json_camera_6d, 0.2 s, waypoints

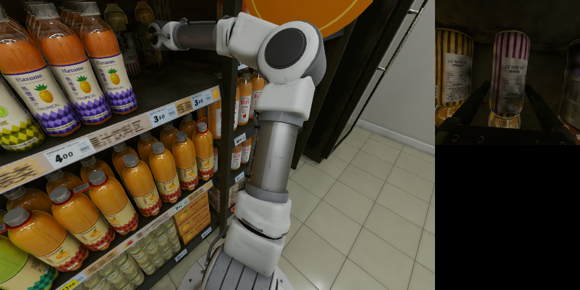R -320 -342 610, -76 -27 58, -63 51 -59, 80. Camera 1340, 0 -76 -65
{"arm": {"position": [-0.320, -0.342, 0.610], "rotation": [0.137, 0.816, 0.562, -0.631, 0.509, -0.585], "gripper": 0.080}}

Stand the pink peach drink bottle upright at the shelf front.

{"arm": {"position": [-0.321, -0.343, 0.612], "rotation": [0.135, 0.816, 0.562, -0.634, 0.508, -0.584], "gripper": 0.080}}
